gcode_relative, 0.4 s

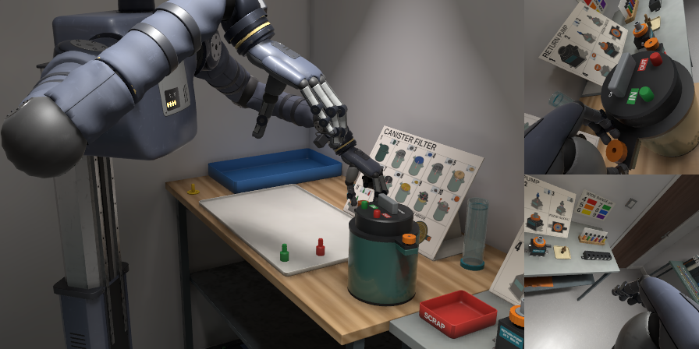R 448 -278 1361, 0 0 -100, 100 0 0, 96, tips 15 -12 123, 21 106 124, 4 106 125, -13 107 122, -28 104 102. L 459 336 1037, 0 0 -100, -99 14 0, 33, tips 15 -23 125, 24 -71 126, 6 -70 125, -10 -40 63, -22 -40 57. Base. Camera 667 -1116 1578, -29 91 -31, 95 31 -1

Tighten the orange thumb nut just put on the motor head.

T2 G91 G1 X-0.1 Y0.7 Z-0.4 A0.1 B-0.2 C37.5 S30.6
T2 M100 (thumb) -0.5 -2.3 0.0
T2 M100 (index) 0.0 2.1 0.0
T2 M100 (middle) 0.0 2.0 0.0
T2 M100 (ring) -0.1 -0.1 0.9
T2 M100 (little) 0.8 0.5 2.5
